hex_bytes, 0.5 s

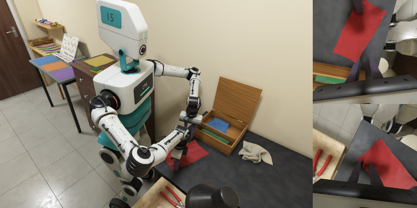R 115 863 620, -1 100 0, 38 0 93, 30. L 205 820 815, 0 100 -1, -92 0 38, 32. Base. Camera 883, 0 58 82, 100 0 0

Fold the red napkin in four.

8057FF82E800803809CEE800800800800800800BF2800800800
